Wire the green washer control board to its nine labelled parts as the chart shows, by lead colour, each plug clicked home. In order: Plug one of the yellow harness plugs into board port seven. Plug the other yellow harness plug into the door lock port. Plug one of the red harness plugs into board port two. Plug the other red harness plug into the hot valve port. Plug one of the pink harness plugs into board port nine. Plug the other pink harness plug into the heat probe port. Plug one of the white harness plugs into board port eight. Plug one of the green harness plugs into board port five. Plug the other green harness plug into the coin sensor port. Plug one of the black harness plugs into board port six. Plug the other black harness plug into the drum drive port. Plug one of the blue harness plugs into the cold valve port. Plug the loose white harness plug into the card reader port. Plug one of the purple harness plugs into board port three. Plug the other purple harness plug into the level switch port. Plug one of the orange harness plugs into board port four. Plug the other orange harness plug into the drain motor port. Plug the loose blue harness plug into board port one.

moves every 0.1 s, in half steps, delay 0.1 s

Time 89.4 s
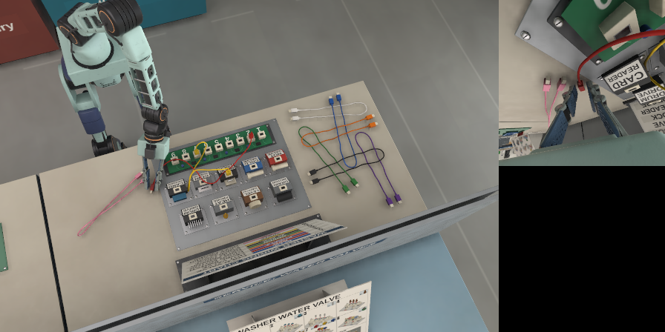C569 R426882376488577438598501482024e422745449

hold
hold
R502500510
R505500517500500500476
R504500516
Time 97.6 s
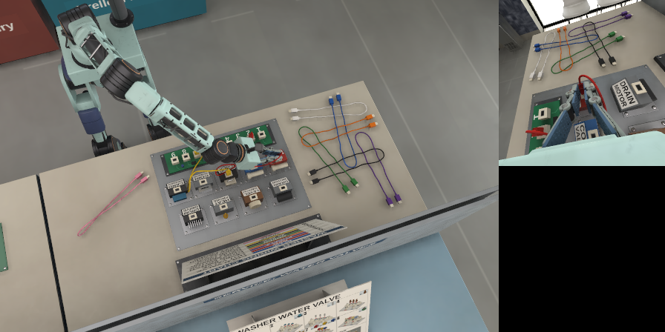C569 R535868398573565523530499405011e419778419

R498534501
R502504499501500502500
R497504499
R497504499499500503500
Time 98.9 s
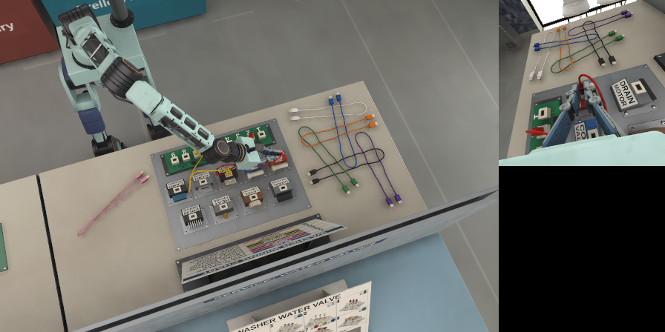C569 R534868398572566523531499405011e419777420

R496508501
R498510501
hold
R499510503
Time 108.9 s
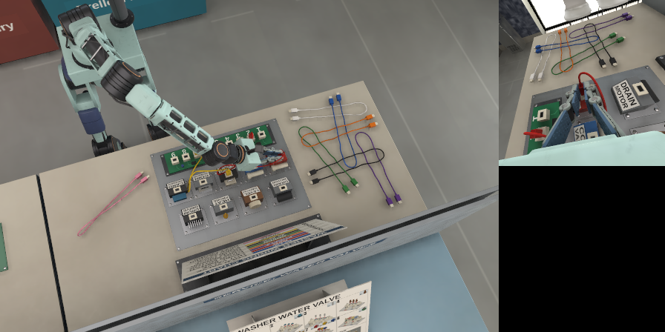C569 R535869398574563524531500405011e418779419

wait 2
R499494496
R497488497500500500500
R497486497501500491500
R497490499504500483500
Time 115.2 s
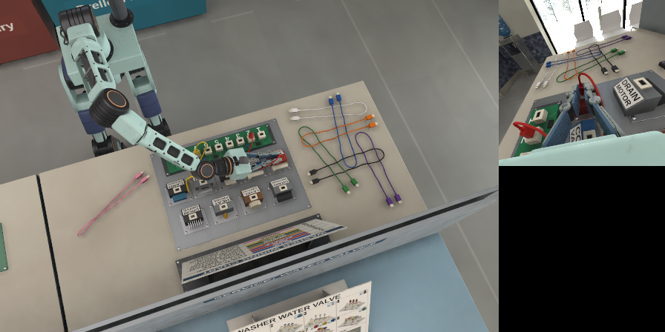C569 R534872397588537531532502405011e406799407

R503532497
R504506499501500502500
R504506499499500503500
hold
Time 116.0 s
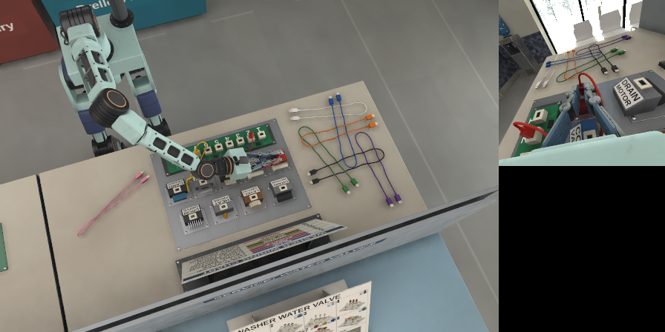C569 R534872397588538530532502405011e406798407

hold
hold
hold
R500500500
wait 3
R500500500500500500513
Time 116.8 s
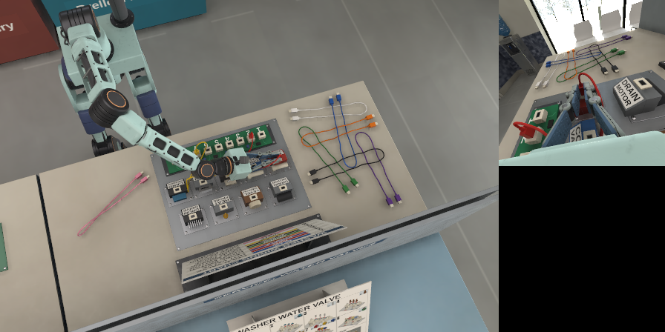C569 R534872397588537530532501405011e405798407

hold
hold
hold
hold
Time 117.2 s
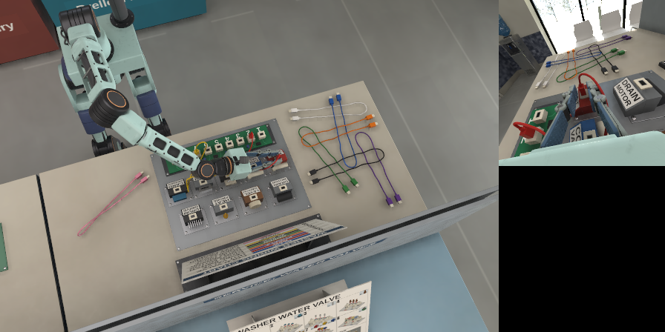C569 R534872397588537530532501405024e405798407

R490498496499502503500
R471492488
R449476479
R429460474501500502500
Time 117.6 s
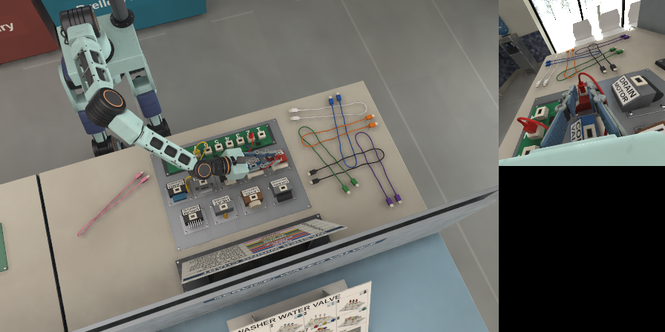C569 R530871396587538530531501405024e403796406

R419438474500496504500
R417418481498492505500
R416412488494480513500
R406418492490464523500
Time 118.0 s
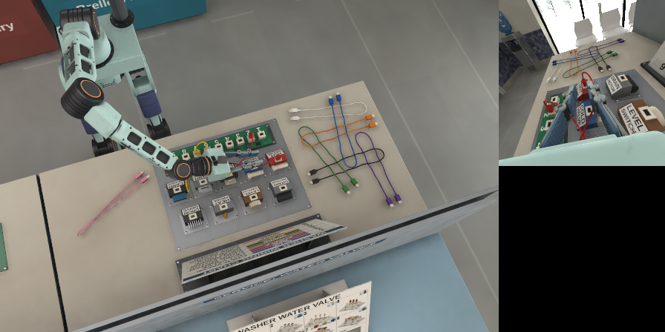C569 R513857391585542532535501406024e391782406

R401428494485454532500
R396442498481450533500
R392452500477446533500
R386460500474446532500
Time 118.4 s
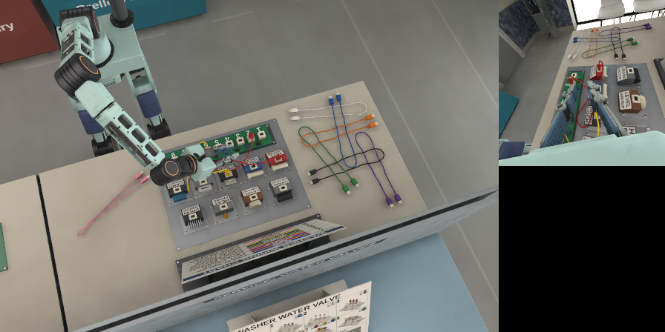C569 R491842390560563549562501422024e392765414

R385466503471446529500
R383468503469446525500
R381472504466446522500
R382478506465446520500e476434548
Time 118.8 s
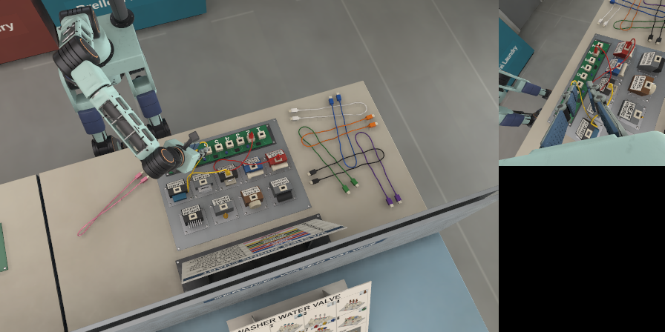C569 R466835390527583548587500451024e394755420

R378482508464446517500e465428559
R378484508461446511500
R376488508460446507500
R375490511461446505500
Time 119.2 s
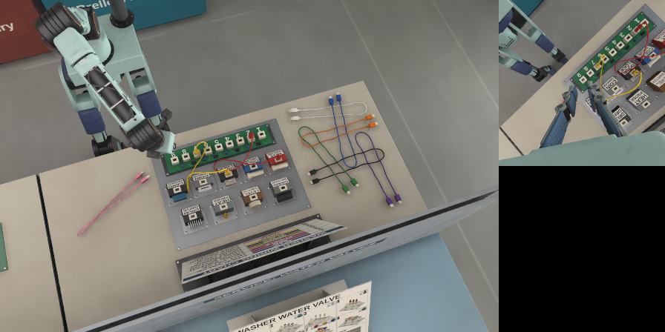C569 R440831391504596528599500488024e386739434

R374494509462446502500
R374496509461446498500
R381500509463450493500
R390504509466454490500
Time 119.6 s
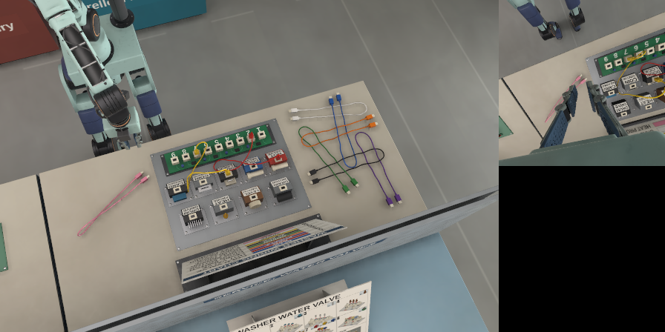C569 R413830393500600499596501527024e375723459

R403508506472460490500
R418508505477464490500
R432510501482470492500
R444512501486476493500
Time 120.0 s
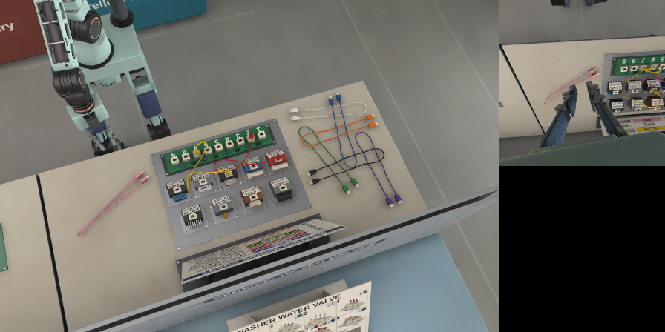C569 R393832394512597480585501553024e372718481

R458514502491484495500
R468516502495490498500
R483512500
R494506500
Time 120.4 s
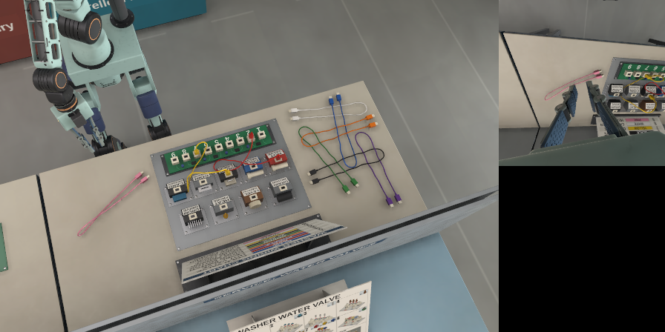C569 R384835395518595475578501562024e372717484

hold
hold
R500500500
B500502500
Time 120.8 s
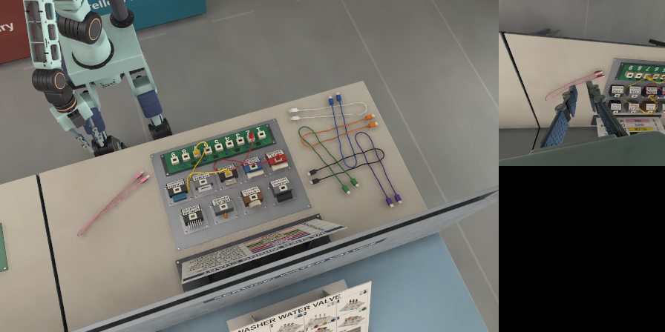C569 R384835395518595475578502562024e372717483

B501507500
B503514500
B504521501
B504527501
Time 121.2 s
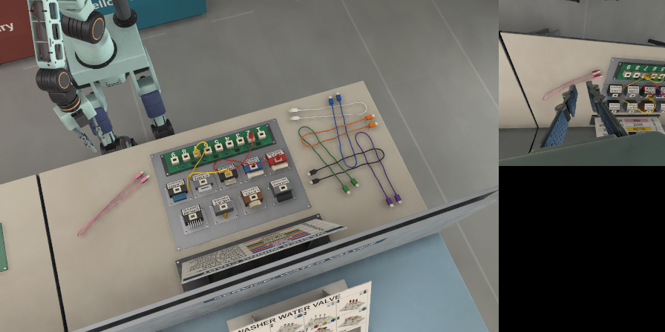C569 R388835395518595475578502562024e374717484

B505531501
B505533500
B506534500
B505533501
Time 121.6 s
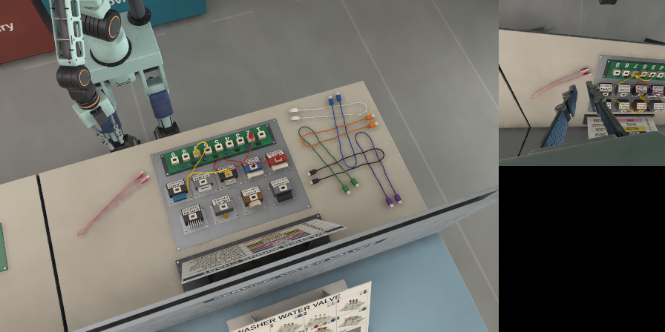C569 R402835398518595475578502562024e387717486

B505530501
B504526500
B504520500
B502514500
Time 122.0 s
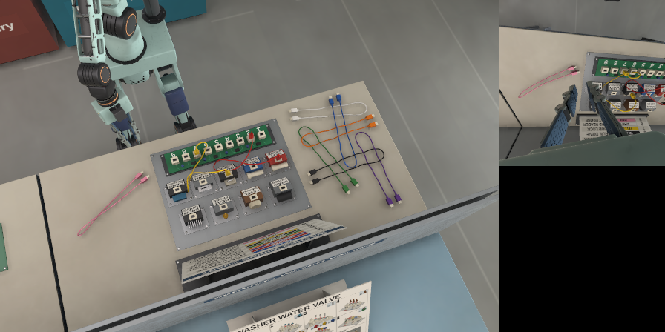C569 R415835400517595475578502562024e401717489

B501507500
hold
hold
R499492496499492498500 B500500500
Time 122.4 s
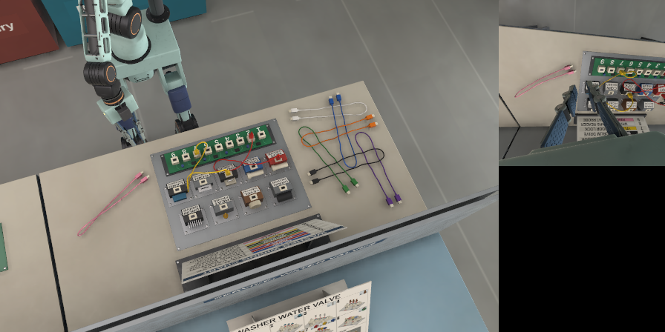C569 R417835400517595475578502562024e404717489

R499486492497482497500
R497492486493470494500
R493502481493456492500
R492510475493442488500
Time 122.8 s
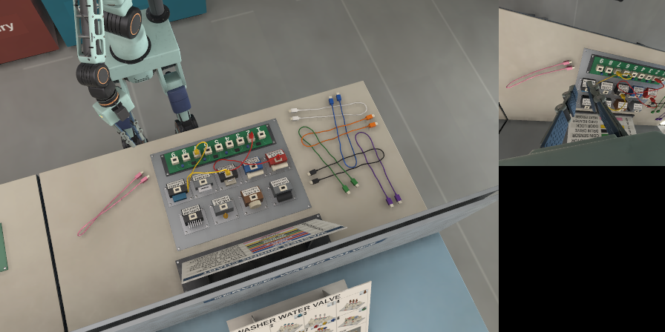C569 R417834399525594476566502575024e404717488

R492518469493432483500
R492530462493424481500
R491538461494420481500
R493548460496420480500
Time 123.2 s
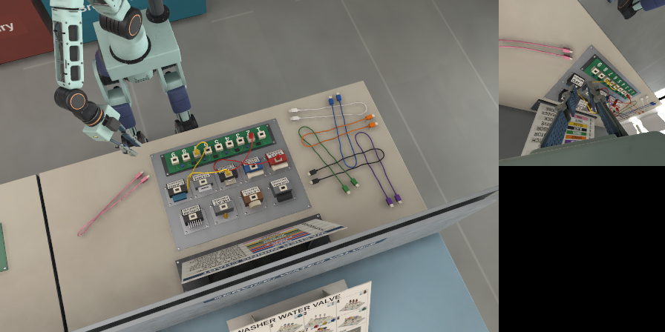C569 R415839391545589491520500598024e394721470

R493558460500420478500
R495570461503422480500
R498582462504426483500
R500588468506438487500
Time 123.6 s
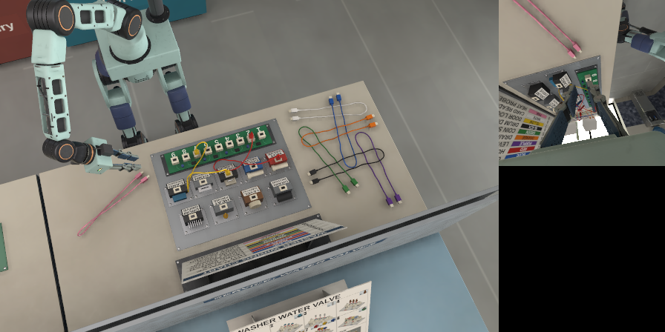C569 R413852383554581523461500592024e380740441

R501588476505454491500
R501576487502474495500
R500560494499490498500
R499542496498498501500
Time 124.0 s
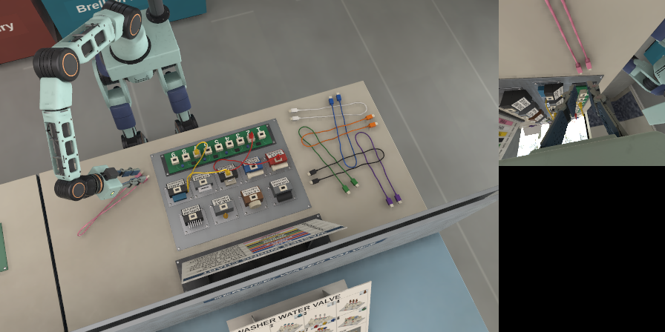C569 R414870379549576542435500576024e378764421

R499528498
hold
hold
hold
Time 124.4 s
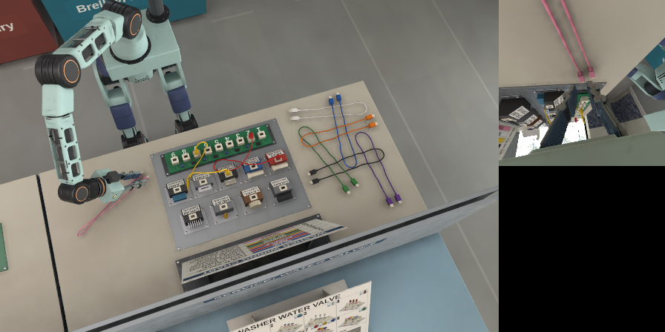C569 R413875378549576542435500576024e377768419

R500500500
R502502499500500500492
R503502503
R507502506
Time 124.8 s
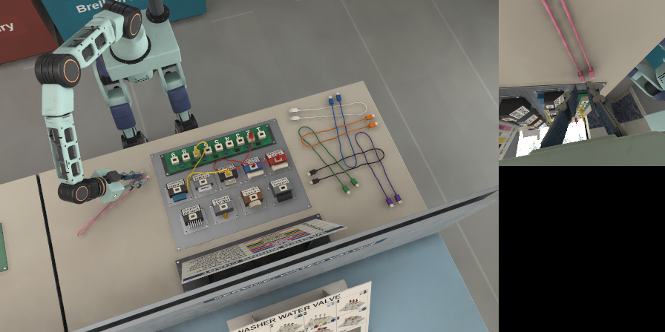C569 R414875378549577542435500576017e377768419

R507502508
R508504510
R508504510
R507502508
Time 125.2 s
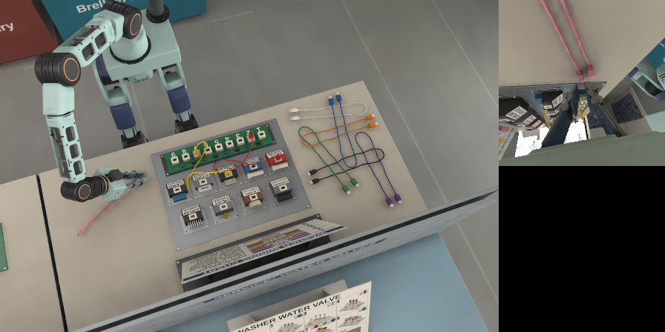C569 R415875380549577542435500576016e378767420

R507502508
R507502508
R507502508
R507502508
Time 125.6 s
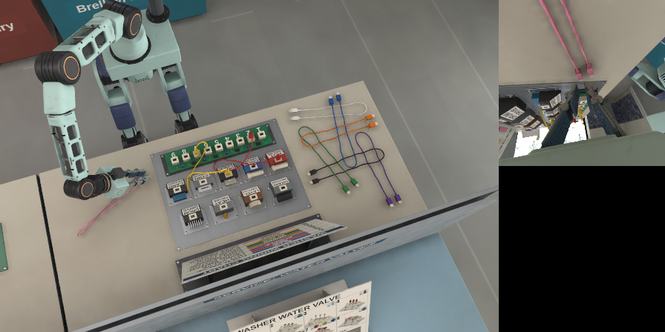C569 R417876382549577542435500576016e378766420

R507504508
R507504508
R505506507
R503508501
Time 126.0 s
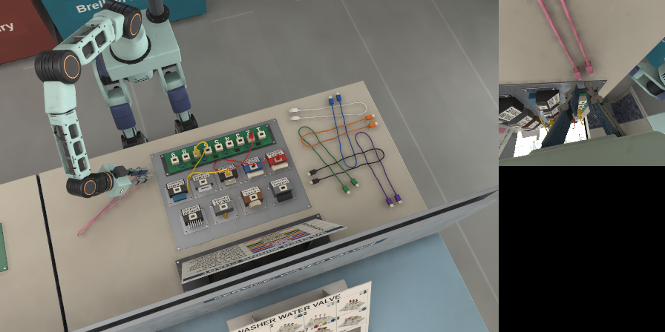C569 R418877384549577542435500576016e378765420

R500512500
R500512500
R500510500
R499510498
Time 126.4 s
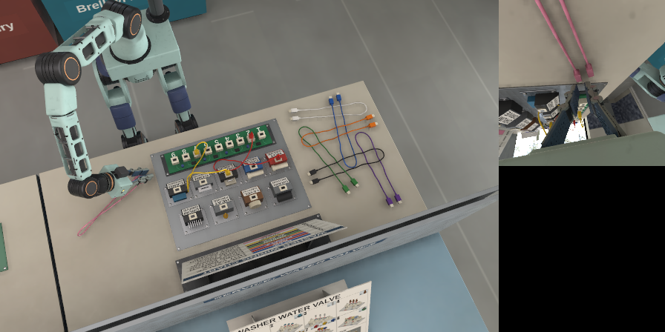C569 R418879384549576542435500576016e378766420

R500512500
R500510500
R500508500
R500506500
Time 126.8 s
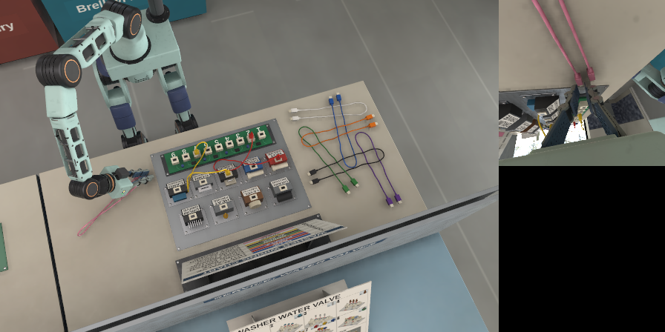C569 R418881384549577542435500576016e378768419

R500506500
R500504500
R500504500
R500506500
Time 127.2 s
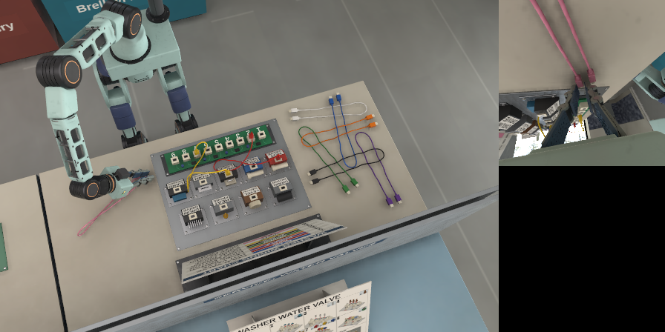C569 R418882384549576542435500576016e378769419

R500498500
hold
hold
hold
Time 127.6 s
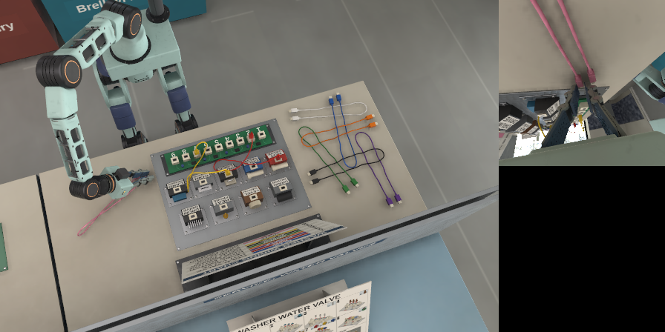C569 R418882384549577542435500576016e378769419

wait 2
R495500498
R491500493
R487500490
R489500489
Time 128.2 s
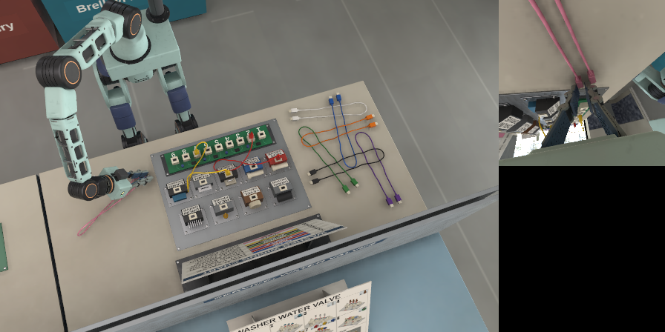C569 R417882383549576542435500576016e378769418

R490500491
R488500492
R487502490
R487502490
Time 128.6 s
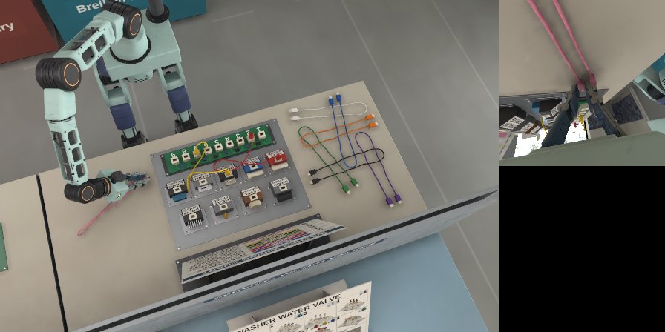C569 R415882381549577542435500576016e377771418

R489500489
R490498491
R494500496
hold
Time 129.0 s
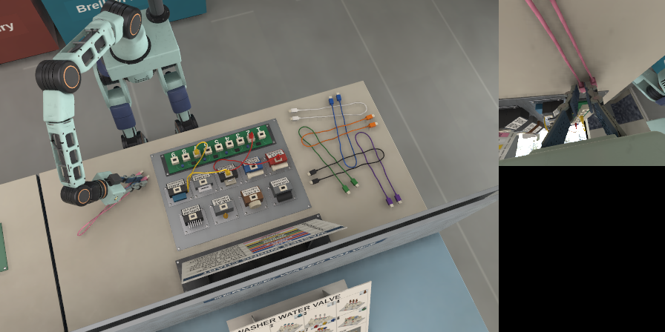C569 R412882379549577542435500576016e376772417

hold
R500500500
R500500500500500500484
hold
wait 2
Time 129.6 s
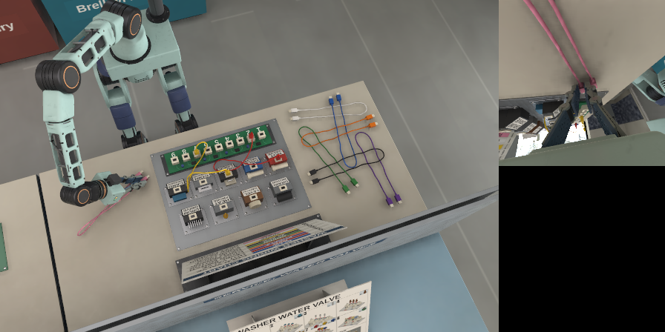C569 R412882379549577542435500576012e376773417

hold
hold
hold
hold
R500476500
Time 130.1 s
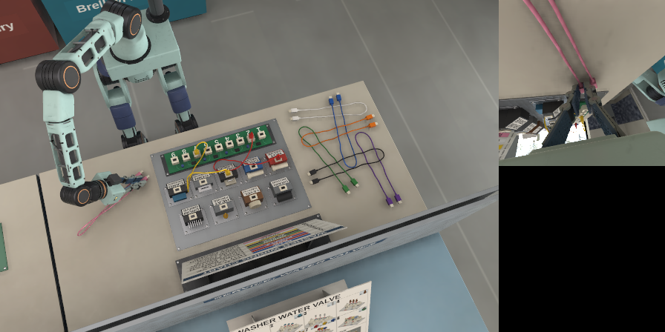C569 R412882379549577542435500576011e376773417

R503450501498500501500
R506422504494502507500
R513404510490504513500
R524392518482508524500
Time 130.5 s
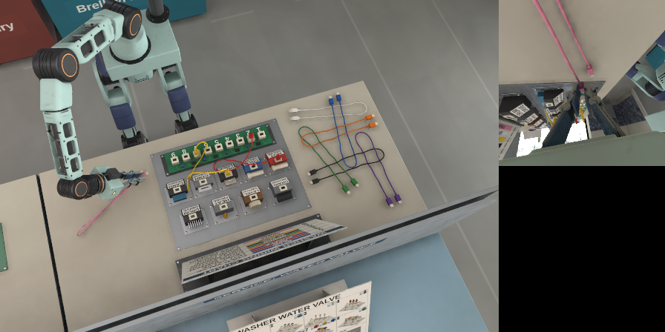C569 R413870379547579538436500577011e377764421

R537394528474510538500
R546410535467514552500
R552430538463516558500
R553452537464516562500
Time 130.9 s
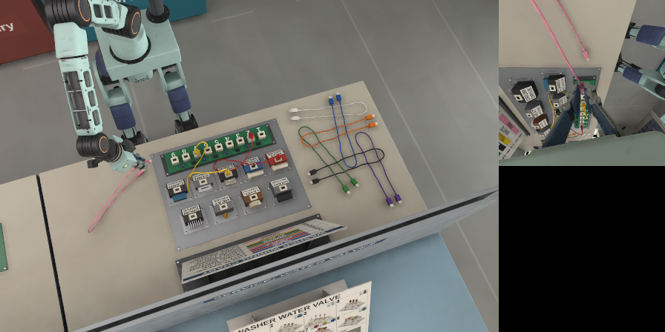C569 R422849385522596515444500583011e392735443

R553472535468514560500
R553492531471514557500
R550504529473516556500
R553522531473516562500
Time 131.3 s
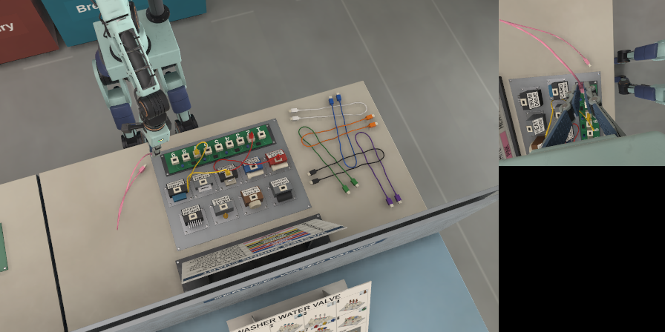C569 R433844393479597491454499589011e412724462

R554538528475518566500
R550552523477516561500
R542564520480514553500
R527566515486508536500
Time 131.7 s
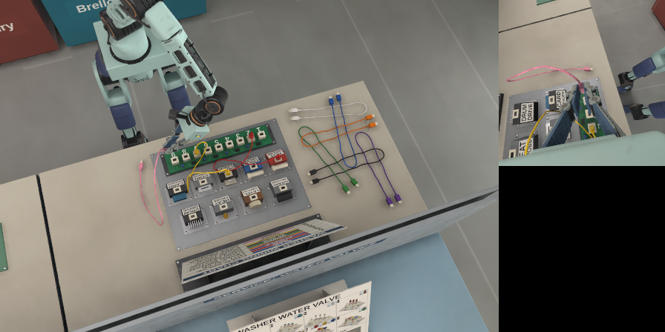C569 R444852399438576480466497594011e437734455

R514560509492504518500
R504546505496502506500
R503530503
R501516502
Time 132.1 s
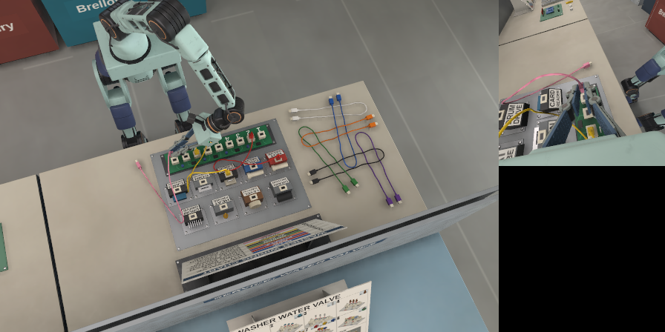C569 R448864401427565478469499595011e453749449

R500506500502500499500
hold
hold
hold
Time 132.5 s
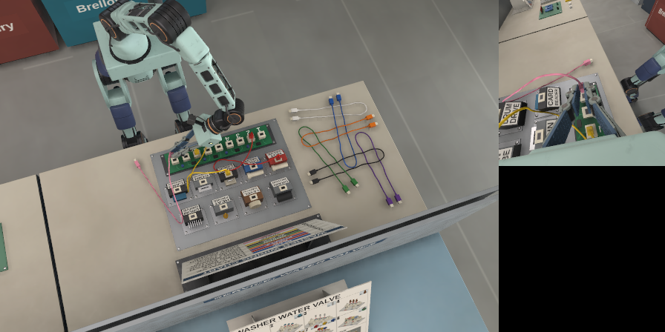C569 R448865401428565478469498595011e454750448

hold
hold
hold
R500502500
R502506499497500499500
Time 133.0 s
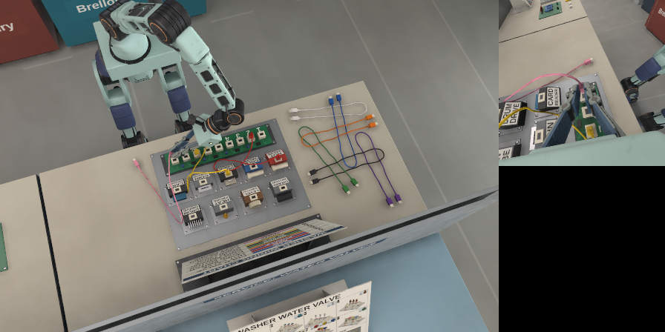C569 R448865401428565478469498595011e454750448

R503510497497498499500
R501510497
R501510497497498499500
R504512499
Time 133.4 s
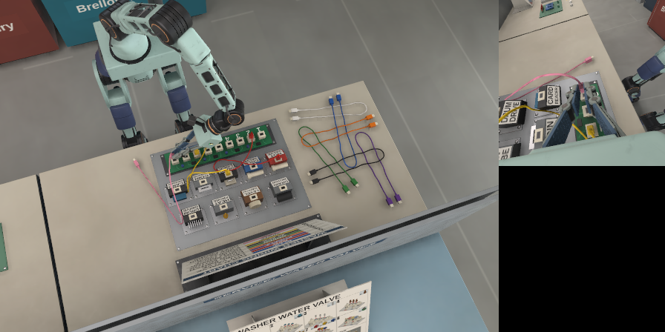C569 R448867400428566477469499595011e455751448

R503512501
R503510501
R503508501
R503508501
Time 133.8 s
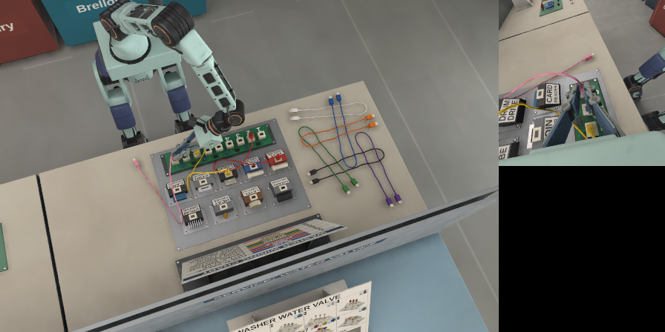C569 R449869400429566476468500595011e456752447

hold
R496504501
R496504500
R495504498
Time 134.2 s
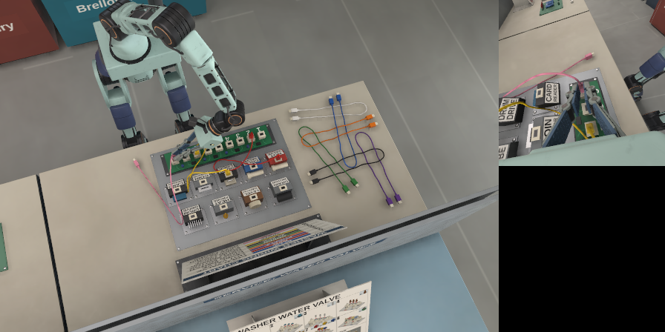C569 R449870400429566475468501595011e457753447

R499504496
hold
R499506498
R498506501
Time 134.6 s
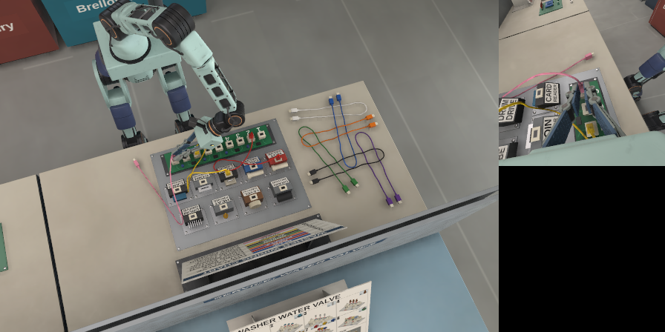C569 R449870400428566476468500595011e457753447

R496506501
R494508500
R493506499
R494508496
